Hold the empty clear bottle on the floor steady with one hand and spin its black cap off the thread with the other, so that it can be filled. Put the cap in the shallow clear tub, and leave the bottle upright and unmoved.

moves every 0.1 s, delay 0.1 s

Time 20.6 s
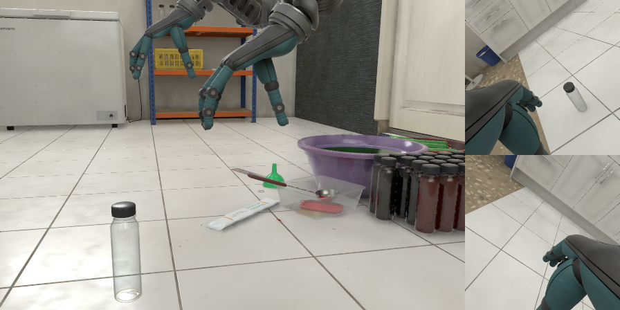C511 R464496467501600500402501480096t515488623i521606624m504606625r487607622e522450557 L504513399499600500598501520096t515512623i521394624m504394625r487393622e606418399

hold
R500503500 L500503500
R500509500e500509500 L500509500e500509500
R500514500e500515500 L500514500e500514500
R500514500e500516500 L500513500e501515499
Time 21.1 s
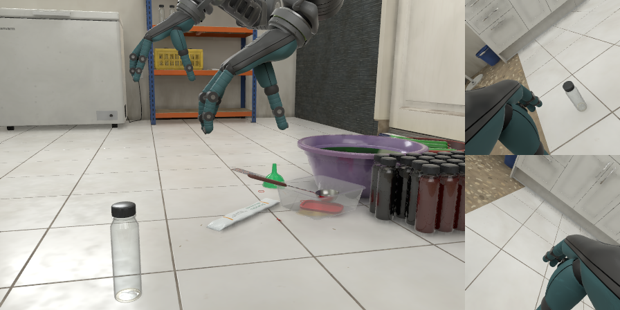C511 R464499467501600500402501480096t515488623i521606624m504606625r487607622e522453557 L504516399499600500598501520096t515512623i521394624m504394625r487393622e606421399

L500506500
hold
hold
hold
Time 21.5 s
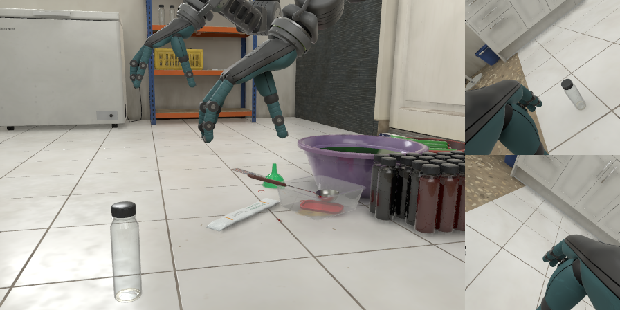C511 R464501467501600500402501480096t515488623i521606624m504606625r487607622e522454557 L504517399499600500598501520096t515512623i521394624m504394625r487393622e606423399

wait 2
B500500501
B501500505
B503500511
R500500500 B505500517
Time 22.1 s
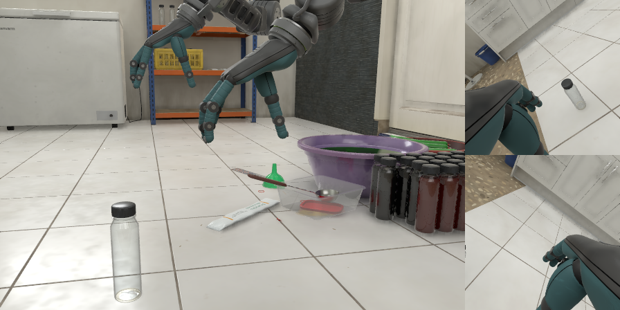C511 R464501466501600500402501479096t515488623i521606624m504606625r487607622e521454557 L505518399499600500598501521096t515512623i521394624m504394625r487393622e607423399

B507500523
B509500530
B511500536
B512499541
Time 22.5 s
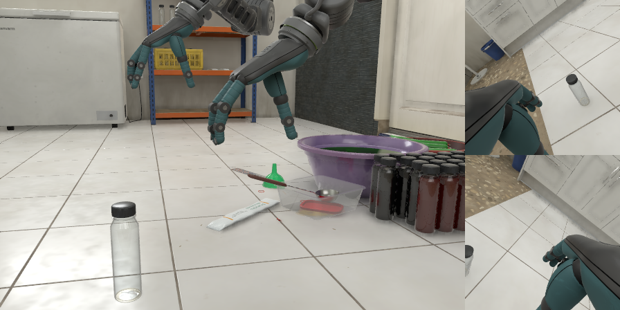C511 R464501459501600500404501472096t515488623i521606624m504606625r487607622e514454553 L510518395499600500596501528096t515512623i521394624m504394625r487393622e612423403

B514499546
B517498552
B520497557
B522496561
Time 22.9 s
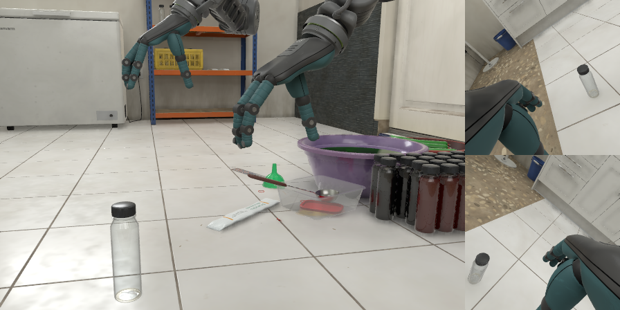C511 R465501447501600500409501460096t515488623i521606624m504606625r487607622e500454546 L519518389499600500592501540096t515512623i521394624m504394625r487393622e619423412

B524495566
B526493570
B529491575
B531489578
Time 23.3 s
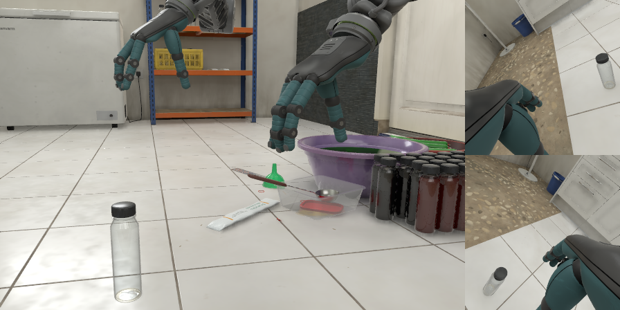C511 R466501433500600501416501445096t515488623i521606624m504606625r487607622e487454538 L528517384499600500584501554096t515512623i521394624m504394625r487393622e623422421

B532486581
B533484584
B534481587
B534477589
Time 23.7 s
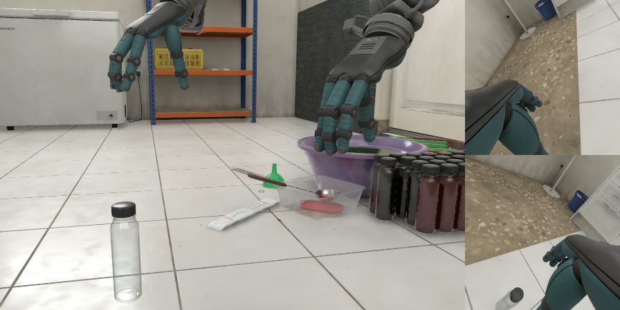C511 R469501416500600501430501428096t515488623i521606624m504606625r487607622e466454523 L541517383499600500570501572096t515512623i521394624m504394625r487393622e625422439

B534474590
B533472591
B532469593
B530467593
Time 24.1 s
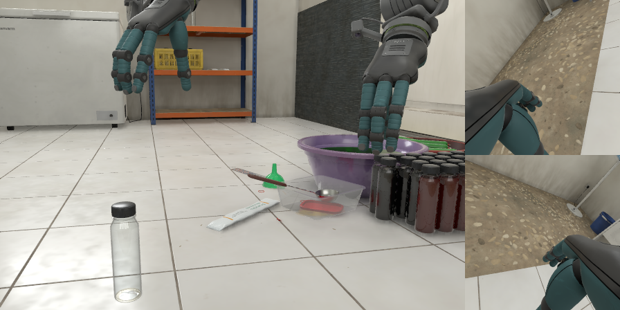C511 R475501400500600501453501412096t515488623i521606624m504606625r487607622e440454500 L553518388499600499547501588096t515512623i521394624m504394625r487393622e617422470

B529465593
B526463593
B523462593
B520462591
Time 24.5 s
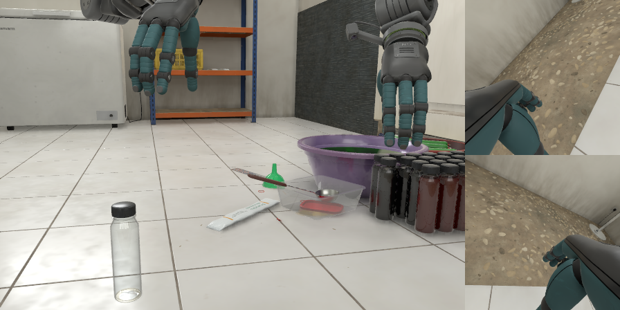C511 R483501391500600501478501402096t515488623i521606624m504606625r487607622e423454479 L561517400499600499522501597096t515512623i521394624m504394625r487393622e601422496

B517462589
B513462587
B510463586
B508465583
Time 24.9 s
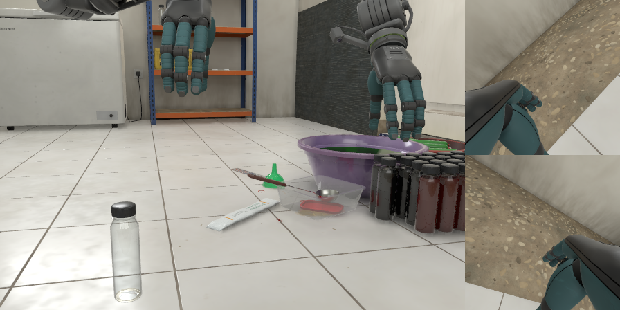C511 R490501390500600501503501400096t515488623i521606624m504606625r487607622e411454461 L564517418500600499498501600096t515512623i521394624m504394625r487393622e580422521

B506467580
B504469576
B502471572
B500474568
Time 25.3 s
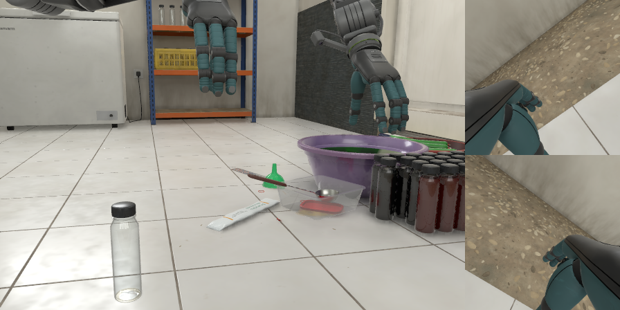C511 R497501394500600501525501403096t515488623i521606624m504606625r487607622e404454446 L563518437500600499476501597096t515512623i521394624m504394625r487393622e557422541

B498477564
B498479559
B497481554
B497484549
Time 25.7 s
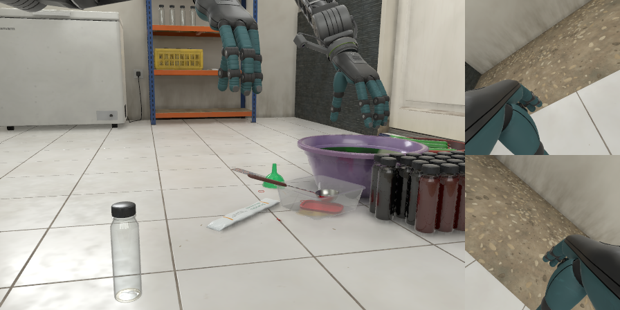C511 R503501401499600501541501409096t515488623i521606624m504606625r487607622e402454436 L560518455500600499459501591096t515512623i521394624m504394625r487393622e537423555

L500500499 B497487544
B497489538
B497491532
B498493526
